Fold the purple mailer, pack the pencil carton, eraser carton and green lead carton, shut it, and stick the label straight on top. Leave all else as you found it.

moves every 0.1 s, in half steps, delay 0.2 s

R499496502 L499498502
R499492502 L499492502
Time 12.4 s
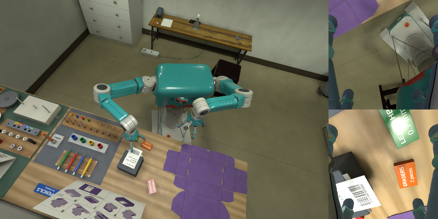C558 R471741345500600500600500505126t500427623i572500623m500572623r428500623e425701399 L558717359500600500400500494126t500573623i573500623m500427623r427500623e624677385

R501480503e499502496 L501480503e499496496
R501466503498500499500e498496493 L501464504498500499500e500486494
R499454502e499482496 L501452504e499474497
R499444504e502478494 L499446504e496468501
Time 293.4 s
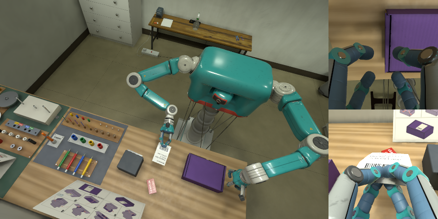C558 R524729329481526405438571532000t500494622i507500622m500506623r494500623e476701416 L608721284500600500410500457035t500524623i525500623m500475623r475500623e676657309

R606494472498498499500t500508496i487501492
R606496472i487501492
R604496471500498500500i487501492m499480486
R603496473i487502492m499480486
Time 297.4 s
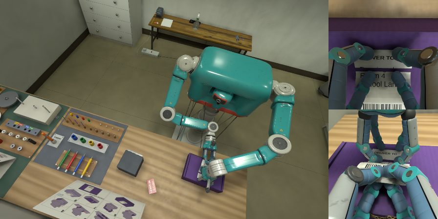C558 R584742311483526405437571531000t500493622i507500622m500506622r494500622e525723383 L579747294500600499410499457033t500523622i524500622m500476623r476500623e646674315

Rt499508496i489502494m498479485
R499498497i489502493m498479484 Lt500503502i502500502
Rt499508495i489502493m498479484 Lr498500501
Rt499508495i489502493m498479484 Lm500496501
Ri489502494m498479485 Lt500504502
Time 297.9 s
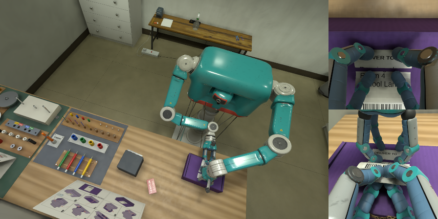C558 R584742310483526405437571531000t500493623i507500622m500505622r494500622e525723383 L579747294500600499410499457033t500523623i524500623m500476623r476500623e646674315

Ri489502494m498479484
Rt499508496i489502495m498479485 Li503500502
Rt499508496i489502494m498479485 L503514503m500496502
Rt499508496i489502494m498479485 L503516503t500505502
Rt499508496i489502494m498479485 L503518503m500495502
Ri489502494m498479485 Lr497500500
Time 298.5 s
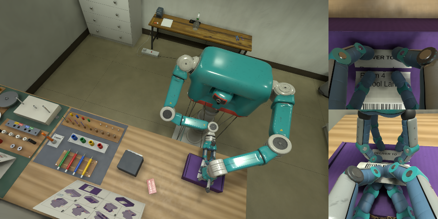C558 R584742310483526405437571531000t500493623i507500623m500505622r494500622e525723383 L579746294500600499410499457033t500523623i524500623m500476623r476500623e646674315

Ri489502494m498479485 Lt500506501
Ri489502494m498479485 Li504500501
Rt499506497i492502496m499483489r513500493 Li504500502
Rt500502499i497501499m499494497r504500498 Lt500506502m500494502
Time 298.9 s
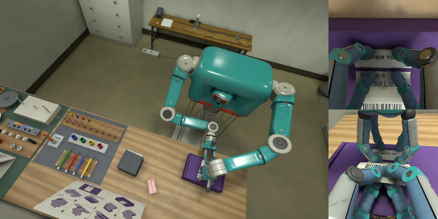C558 R584742311483526405437571531000t500493623i507500623m500505622r494500622e525723383 L579746294500600499410499457034t500524623i524500623m500476623r475500623e646674315

Rt500499500i501500500m500501500r499500500 Li505500502m500494501
Rt500498500i502500500m500502500r498500500 Lr498500501
Rt500497500i503500500m500503500r497500500 Lm500493501
Rt500496500i504500500m500504500r497500500 Lm500493502
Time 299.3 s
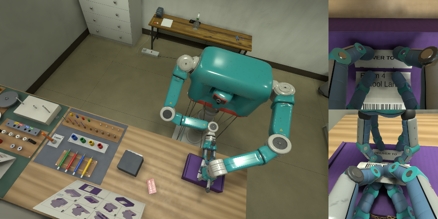C558 R584742311483526405437571531001t500492623i509500623m500507623r492500623e525723383 L579747294500600499410499457035t500525623i524500623m500476623r475500623e646674315

Rt500490500i509500500m500512501r492500500 Li506500502
Rt500492500i507500500m500514501 Lr498500501
Rt500495500m500515502
Rm500514502 Li506500503
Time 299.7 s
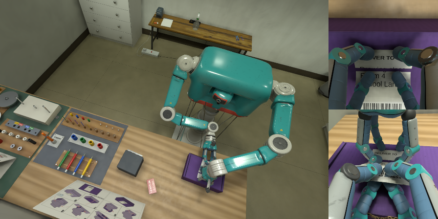C558 R584742310483526405437571530011t500485623i514500623m500509621r487500623e525723383 L579747294499600499410499457036t500525623i524500623m500475623r475500623e646674315

Rm500512502 Li506500503
Rm500511503 Li507500503
hold
Lm500496501r498500501
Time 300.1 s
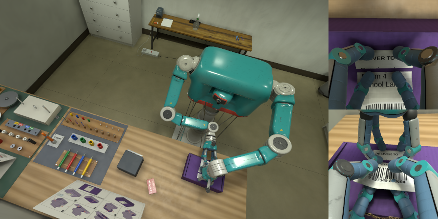C558 R584742310483526405437571531024t500482623i518500623m500520622r482500623e525723383 L579746294499600499410499456038t500526623i524500623m500474623r475500623e646674315

Rm500505502
R502498507m500496500 Lt500504502m500497501
R504498514m500493500r501500499 Li508500503
R507496517m500493499
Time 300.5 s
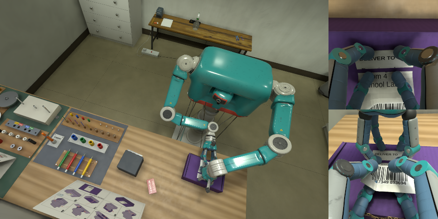C558 R584742311483526405437571531030t500482623i518500623m500526624r481500624e525723383 L579746294499600499410499456039t500526623i524500623m500474623r475500623e646674315

R507496517m500495499 Lm500498501
R508496520m500494498r502500499
R509494522m500492497 Lt500503502m500499501
R508494520m500491496 Lt500503501i509500502r499500500
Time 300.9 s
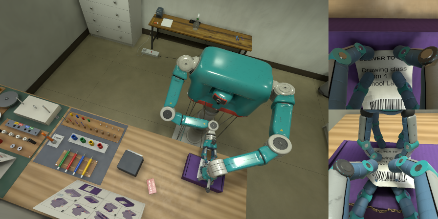C558 R585742313482525405437571531027t500482623i518500623m500523625r481500623e525724384 L579746294499600499410499456039t500526623i524500623m500473624r475500624e646674315

Rm500489495 L504518501
Rm500488494r502500499 Lm500501500r501500500
Rm500489494
R504498506503500499500m500489494r502500499
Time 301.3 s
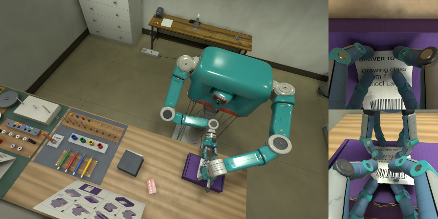C558 R585741315483525405437571530027t500482623i518500623m500522625r482500623e525724384 L578746294500600499410499457038t500525623i525500623m500473624r474500624e646674315

R504496506510500495500m500488494 Lm500502500r501500499
R505494504517500493500m500489494r502500500
R505494504522500493500m500489494 Lm500503500
R505494504522500491500
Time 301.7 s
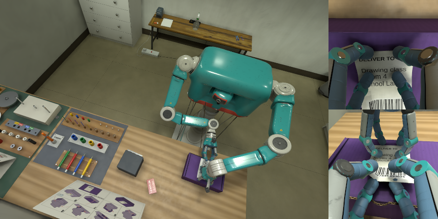C558 R585742315483530406438571534024t500482623i518500623m500520624r482500623e525724384 L578746294500600499410499457038t500525623i525500623m500473624r475500623e646674315

R505496504522500491500m500490494 Li508500503m500504500
R505496504522498491500
R506496506524498492500m500491495
R506496506524500492500 Lm500504499
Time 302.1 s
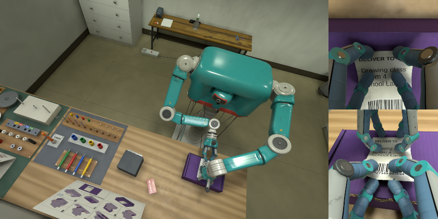C558 R585742315485545412443568545021t500482623i518500623m500517622r483500623e525723383 L578746294500600499410499457038t500525623i525500623m500473624r476500623e646674315

R507496505522500493500m500498500r499500500 Lm500504499
R502498501522500493500m500506504
R501500503517500495500m500507504 Lm500500499
R502500507510500497500 Lm500499500
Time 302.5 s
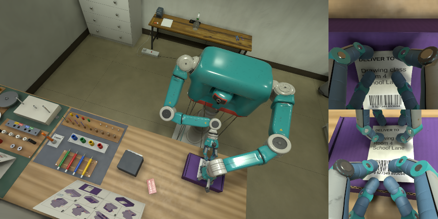C558 R586742317488560421446563556015t500482623i518500623m500511620r483500623e526722382 L578746294500600499410499457034t500525623i525500623m500477623r476500623e646674315

R504502508505500498500m500503501
R504502508 Lm500498501
R501500504503500499500
R499500502
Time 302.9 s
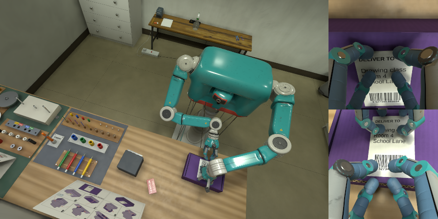C558 R587742318490565425448561560021t500482623i518500623m500517623r482500623e526722382 L578746294500600499410499457035t500525623i525500623m500476623r476500623e646674315

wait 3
Lt500503502
hold
R499500497
Lt500503501
hold
hold
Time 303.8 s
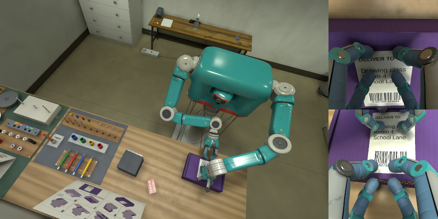C558 R587743319490566426448560560022t500482623i518500623m500517623r482500623e526722382 L578746294499600499410499457036t500525623i525500623m500475623r476500623e646674315

R492484516t500491500i509500500m500509500r491500500 L504508499t500505501i510500503m500497500r498500501
R482470532t500483500i517500500m500518500r483500500e483504511 L504500499t500506501
R456464533t500480500i521500500m500521500r479500500e462502518 L504490501500500500500i511500503m500498500
R433466527e441496524 L502482505i510500502r499500500
R415470519e424488528 L502484520497500501500t500499500i501500500
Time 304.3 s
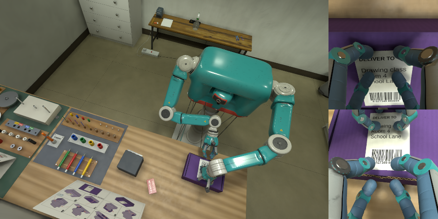C558 R584739323491566426448560560044t500470623i528500623m500528623r472500623e522723385 L579746294500600499410500457042t500528624i528500624m500473623r474500623e647673314

R407472516e417482536 L504490531497500501500t500497499i494500498
R404472515i501500500r499500500e417480543 L505504523i493500498
R406472513e419476548 L503514510
R404474513e420470552 L501520503500500500500i497500499
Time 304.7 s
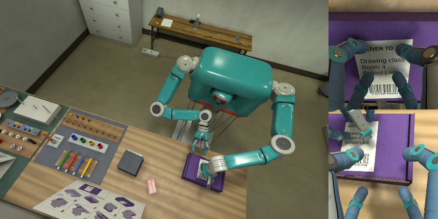C558 R565733327490566426448560561065t500460623i540500623m500539623r460500623e504719392 L579744298499600498410498457042t500528624i531500625m500473623r474500623e649672313

R402474512e422464559 L500518500
R404472513e424460564 L499514504
R411476513e435460564
R443484505 L499504502t500499500
